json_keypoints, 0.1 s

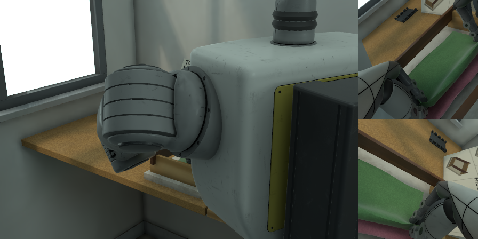R 747 -356 71, -23 -11 -97, 96 15 -25, 2, tips 15 30 134, 24 48 133, 7 49 134, -11 46 60. L 661 -167 70, -23 -11 -97, -96 -15 24, 2, tips 15 -31 134, 25 -50 134, 7 -50 135, -11 -47 60. Base. Camera -483 467 672, 84 -43 -33, -46 -89 -2
{"right": {"points": [774.8, -342.7, 186.7, 736.3, -357.2, 73.4, 757.2, -354.0, 68.0], "thumb": [15.2, 30.5, 134.2], "index": [24.2, 48.1, 133.4], "middle": [7.1, 48.8, 134.3], "ring": [-10.9, 46.2, 60.3]}, "left": {"points": [688.4, -153.6, 186.3, 650.1, -168.4, 73.0, 671.6, -165.1, 67.5], "thumb": [15.4, -31.1, 134.1], "index": [25.1, -49.6, 134.2], "middle": [7.0, -49.7, 134.5], "ring": [-11.2, -46.6, 60.2]}, "base": [0.0, 0.0, 0.000]}

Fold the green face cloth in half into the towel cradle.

{"right": {"points": [774.8, -342.9, 186.7, 737.2, -357.3, 73.2, 756.4, -354.3, 68.2], "thumb": [16.3, 42.7, 130.9], "index": [23.8, 46.3, 132.8], "middle": [6.2, 46.5, 132.9], "ring": [-10.9, 45.4, 61.0]}, "left": {"points": [688.4, -153.6, 186.3, 651.2, -168.2, 72.7, 670.4, -165.2, 67.8], "thumb": [16.3, -42.6, 131.1], "index": [23.8, -46.3, 132.8], "middle": [6.0, -46.3, 132.2], "ring": [-11.2, -46.1, 60.4]}}
